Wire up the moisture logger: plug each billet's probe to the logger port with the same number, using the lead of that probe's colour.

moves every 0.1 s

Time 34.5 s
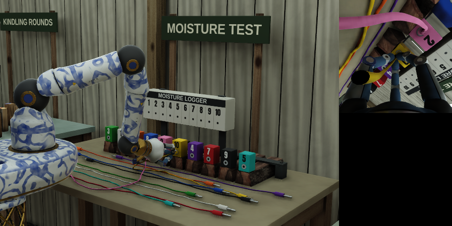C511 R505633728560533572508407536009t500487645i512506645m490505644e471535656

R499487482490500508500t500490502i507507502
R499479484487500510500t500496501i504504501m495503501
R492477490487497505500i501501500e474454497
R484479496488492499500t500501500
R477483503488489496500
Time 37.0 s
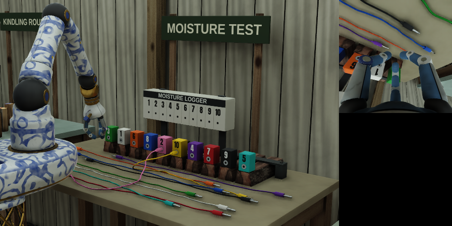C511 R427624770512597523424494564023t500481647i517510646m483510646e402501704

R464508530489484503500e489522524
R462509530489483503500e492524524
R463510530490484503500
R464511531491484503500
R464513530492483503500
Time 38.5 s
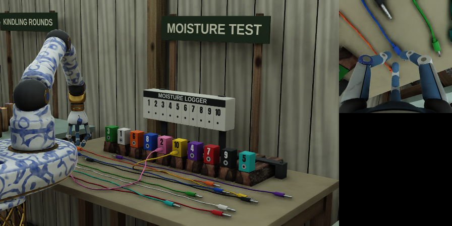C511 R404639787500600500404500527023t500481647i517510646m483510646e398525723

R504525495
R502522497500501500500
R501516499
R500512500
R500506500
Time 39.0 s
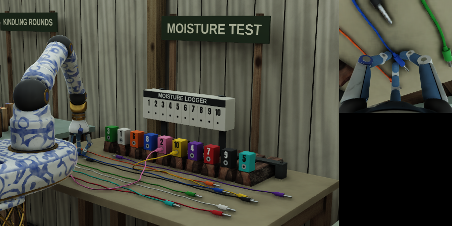C511 R405647786500600500404500528022t500481646i517510646m483510646e400530726

hold
Rm500500501
Rt500502499i498498499m502498499
Rt500506498i493496497m507496497
Rt500510496i488493494m512493494
Rt500509496i489493494
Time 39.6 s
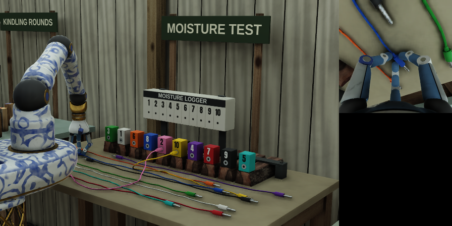C511 R405648786500600500404500528017t500484645i515509645m486508645e399530726

Rt500507497i489494495m510495495
hold
R500501500
R500498500t500506498
R500491500500504500500
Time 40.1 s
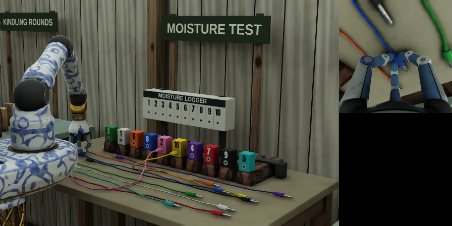C511 R405648786500600500404500528011t500487644i514508645m489503643e400530726

R501482498500508500500i489493495
R506473494500513500500
R511469489500517500500
R517470484500519500500t500506497i488492493m508499497e498473484
R521474481500519500500
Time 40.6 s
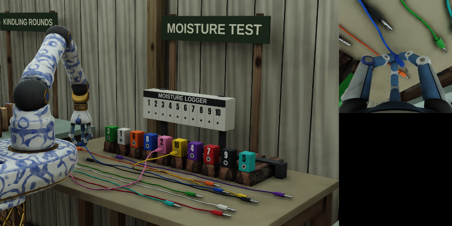C511 R409635782500600501414499551010t500488644i514509646m490503642e399519720

R525479478500519500500
R527484476500519500500m508499497
R528488475500519500500
R529491476500519500500
R530493476500519500500
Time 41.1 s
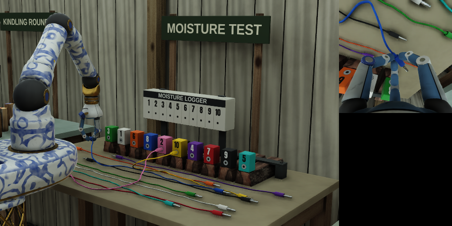C511 R423627770500600502436499577009t500488644i514509646m490502643e403509712

R531495475500519500500
R531497475500519500500
R531499476499519500500
R531501477499519500500
R532501478500519499500
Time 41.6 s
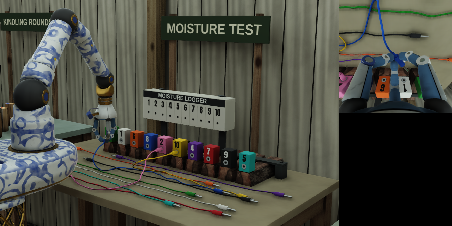C511 R438626758500600502464499593009t500488644i514509646m490502643e409505707

R533503479500518499500
R533504480500518500500
R534506482500519500500e513505501
R535507484500519500500e513508503
R535509490500519500500
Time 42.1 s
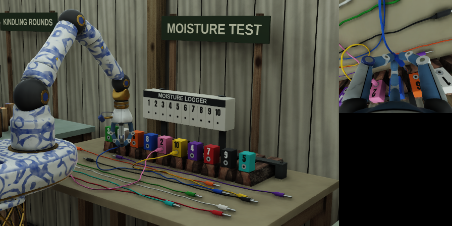C511 R457628747501600502501498600009t500488644i514509646m490502643e416507706

R535510495501518499500
R528509501501515499500
R519507506500511499500
R509504506500506500500
hold
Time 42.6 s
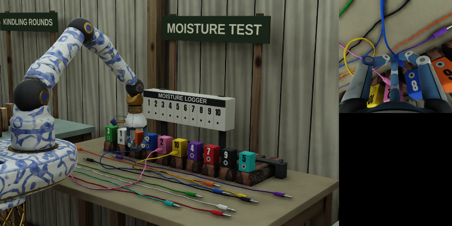C511 R470632747501600501524498597009t500488644i514509646m490502643e422514709

hold
hold
hold
hold
R502499503501500499500
R503498507502500499500
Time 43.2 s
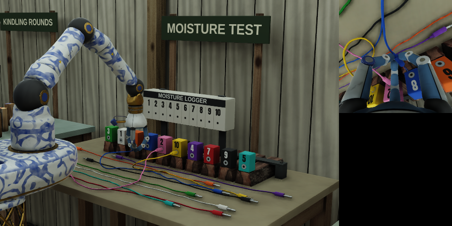C511 R470632748502600502524497597009t500488644i514509646m490502643e422514709

R504498508501500499500
R505499507
R506500507
R506500507501500500500
R505499506503500498500
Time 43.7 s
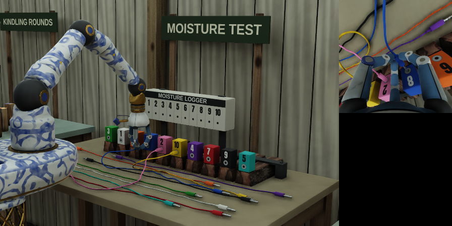C511 R473632752503600503524496597009t500488644i514509646m490502643e423516710

R503500504504500497500
R504500504503500497500
R505500506
R506500507
R506500507
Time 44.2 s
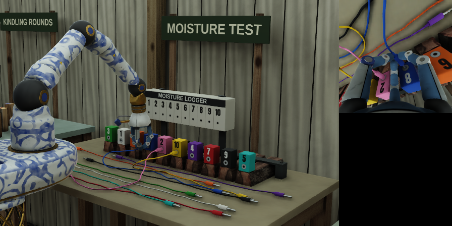C511 R475632754506600507524492597009t500487644i514507645m491501643e424516711

R505500506
R502499503
hold
hold
R500500500503501497500t500506498i490496496m505501498
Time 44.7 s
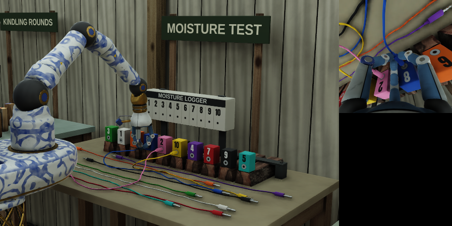C511 R476632755506600507524492597009t500487645i514507645m491500642e424517711

R498500498506501493500t500502499i497499498m502500499
R497500497509502489500t500499500i501500500m499500500
R496500497511502487500t500498500i501500500m499501500
R495501496513502486500t500497500i501500500m498501500
R495502495514502486500t500498500
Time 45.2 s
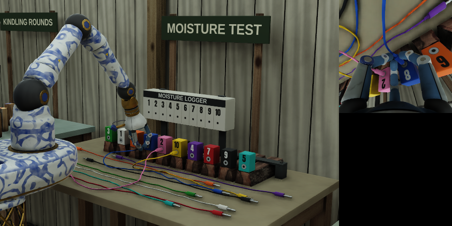C511 R475632754525594523524471593012t500486645i516508646m490501642e420510706

R495502494514502486500
R496501495515502487500
R496501496516501488500
R497501496517501489500
R497501496518501491500t500499501m497503502
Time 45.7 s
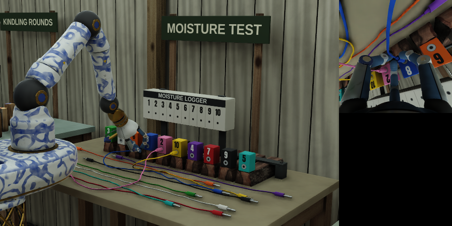C511 R473633752547577544517443580014t500484645i516508646m489502642e431508698

R496502497519501492500t500497501i500501500m496505503
R497502497519501493500m495506503
R497502497518501494500t500497501m496505502
R498501498512501496500i501501501m497504502
hold
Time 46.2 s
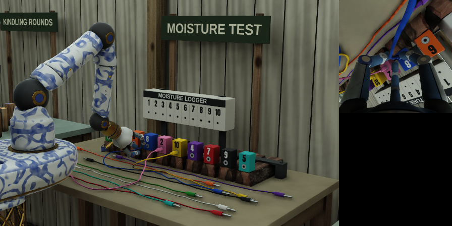C511 R472633751555555563511421560021t500481646i517509646m484508646e443518698

hold
hold
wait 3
R500501499
hold
hold
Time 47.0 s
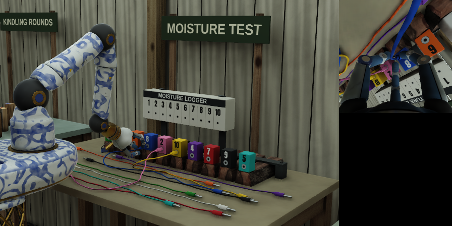C511 R472633751556554563511420559023t500481646i517509647m483509647e443519698

hold
R499501499508501498500t500504501i495498500m505498500
R498503498516502496500
R498503497519502496500t500504501i495497500m505497500
R498502497518502496500t500506500i495497500m505497500
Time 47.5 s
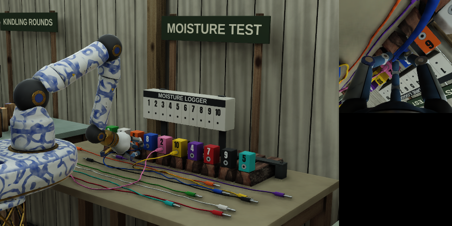C511 R471633750560538571508409542014t500485647i513507647m488507647e448528700

R500501500512502497500t500506500i495497500m505497500
R503501503t500510495i488493493m512493493
R503499503t500502499i497499499m502499499
R503499503i499500500m501500500
R504499505i498500500m502500500
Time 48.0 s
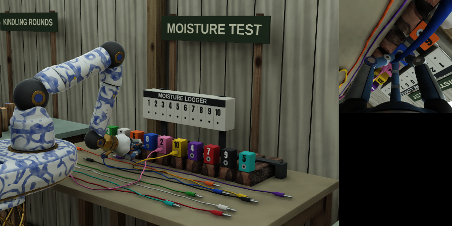C511 R472633751561531573507406535005t500490646i509504646m491505647e451534701

R507499508t500507497i491496495m509495495
R509499510t500513493i483491489m516491489
R511500513t500515492i481492488m517492489
R513501515
R514502516500500500500t500516491i479492487m519492488
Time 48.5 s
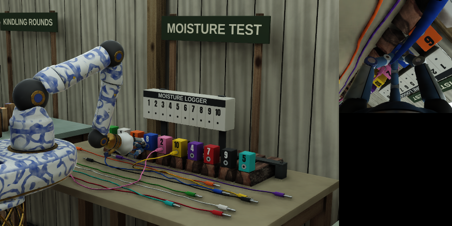C511 R475633754561531573506406535004t500489646i510502646m491502644e450534701

R509501511t500516491
Rt500518490i477491485m521491487
Rt500519489i476490484m522491486
Rt500520488m523490485
R508502510t500519489m522491486
R504503505t500513492i482494489m516495491
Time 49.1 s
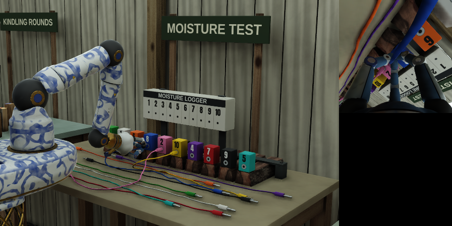C511 R475632754561531573506406534004t500489647i510501645m492501644e450533701

R500502499t500501497i496501497m503502498
R499500492498500502500t500493500i505507501m493507502
R498497485495500505500t500491501i506508501m491508502e501483488
R499487482490500508500t500491502i507507502m490507503e494463480
R501479483487501510500t500496501m495503502e484448474
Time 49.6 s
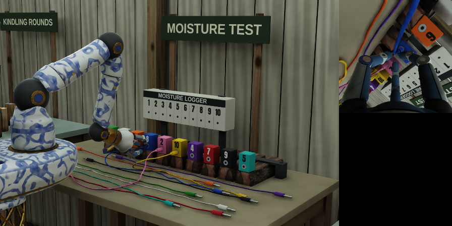C511 R474630748558542569514411543022t500481647i516510647m484510646e450526697

R501476484491504511500i501501500
R501478483496507512500t500501500i500499500
R508481479499510513500m501500500
R515485475499512514500
R521489473499512514500
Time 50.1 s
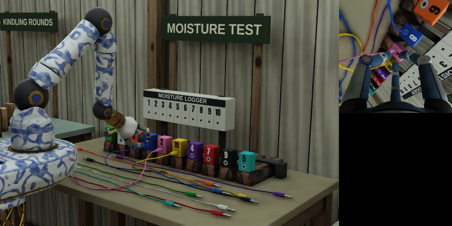C511 R478620737556559558540419543023t500481647i517510647m483510647e442505682

R524492473499512514500
R526495474498513514500
R527497475498513514500
R528498475498512514500
R529499475498512514500
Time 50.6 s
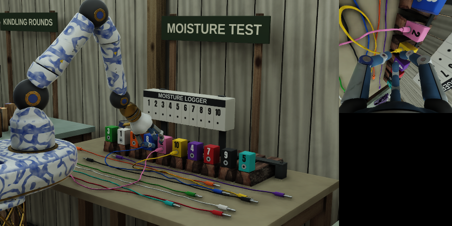C511 R492619723550574544568434533022t500481647i517509647m483510647e440498669

R530500475497512514500
R530502476497512514500
R530503476496512514500
R531503475496513514500
R531504475496513513500
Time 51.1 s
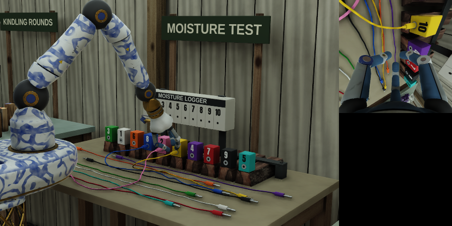C511 R508621710538588530588456518022t500481647i517509647m484510647e443500663

R532505475496513513500
R532506476495513512500
R533506476494513512500
R533507476494513512500
R533508475495514512500
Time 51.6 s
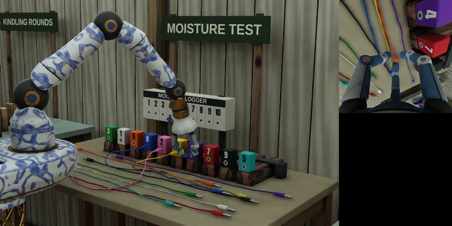C511 R524624696521597515598479499022t500481647i517509647m484510647e452508667

R534509475494514511500
R534510476494514511500
R534512477494514510500
R533514477494514510500
R526514483495511508500
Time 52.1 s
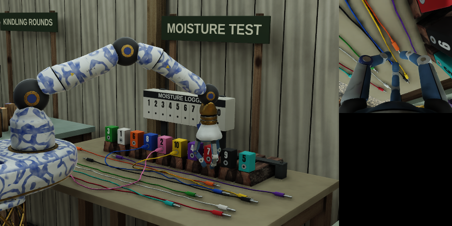C511 R541631683503600502597498475022t500481647i517509647m484510647e466530670

R517512489497508505500
R508507494498505502500
R503502498
R501499500500500499500
R500499501
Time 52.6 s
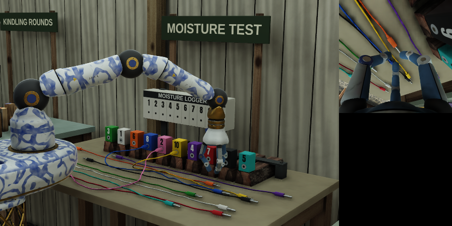C511 R544633681500600500595500470022t500481647i517509647m484510647e470540669

hold
hold
hold
R492504506
R485510512
R485518513
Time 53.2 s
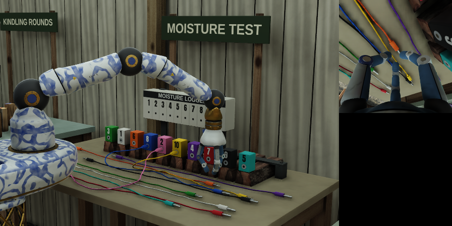C511 R541636684500600500595500470022t500481647i517509647m484510647e469538671

R490524509
R494525505
R497522502
R499516500
R499512500
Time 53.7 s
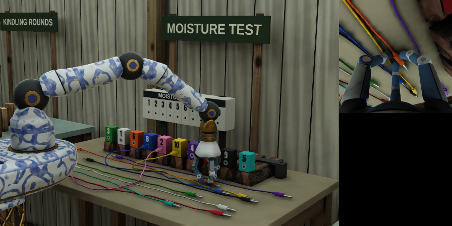C511 R538646686500600500595500470022t500481647i517509647m484510647e469542673

R500506500
hold
hold
Rt500505500i496498500m505497500
hold
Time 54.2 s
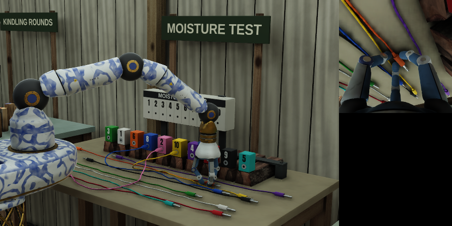C511 R538647686500600500595500470019t500483647i516509647m485509647e469543673

Rt500505500i496498500
Rt500505500i499500500m501500500
Rt500506500i500501500
hold
Rt500507499
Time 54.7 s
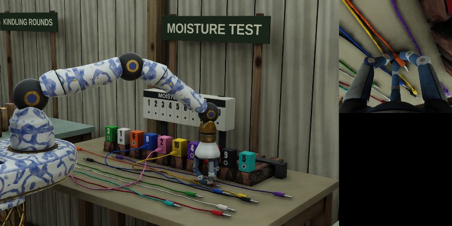C511 R538647687500600500595500470016t500488648i515510647m486509647e469543673

R501506500500501500500t500504498i495496498m505496498
Rt500507496i490492495m511494495
Rt500510494i485489491m515491491
R501505499t500511494i485490492m514493492
hold
